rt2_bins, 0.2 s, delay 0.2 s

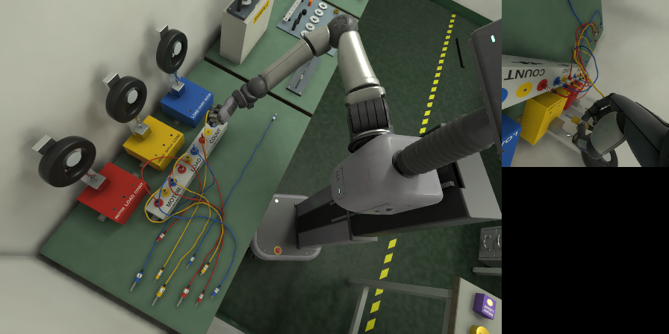R 514 -258 162, 88 -13 -46, 16 99 2, 0, tips 15 29 90, 16 47 92, 6 38 54, -9 36 48. Base. Camera 474 205 891, -15 -36 -92, -99 -2 17

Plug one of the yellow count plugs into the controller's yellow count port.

0 128 128 108 133 127 128 255 128 128 128 128 128 128 128 128 128 128 128 128 128 128 128
